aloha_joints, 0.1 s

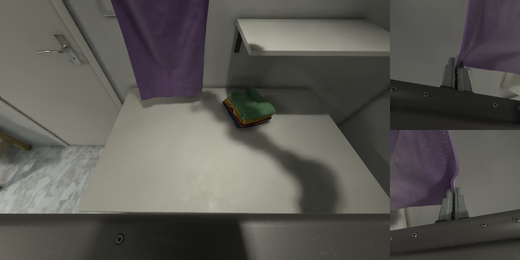R joints 141 19 -116 80 -30 10 -116, 690 -38 585, 74 54 -40, 47 0 88, 3. L joints 146 38 -120 82 -40 15 -132, 691 260 586, 82 -38 -44, -47 0 -88, 3. Torso joints 668. Base. Head 0 54. Camera 123 1 574, 58 0 -81, 0 -100 0
[2.540, 0.662, -2.088, 1.440, -0.699, 0.255, -2.311, 0.03, 2.459, 0.328, -2.023, 1.401, -0.529, 0.170, -2.029, 0.03, 0.668, 0.000, 0.000, 0.000, 0.000, 0.951]

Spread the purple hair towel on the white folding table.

[2.498, 0.635, -2.097, 1.390, -0.688, 0.261, -2.327, 0.02, 2.422, 0.308, -2.037, 1.350, -0.519, 0.185, -2.053, 0.02, 0.668, 0.000, 0.000, 0.000, -0.001, 0.949]
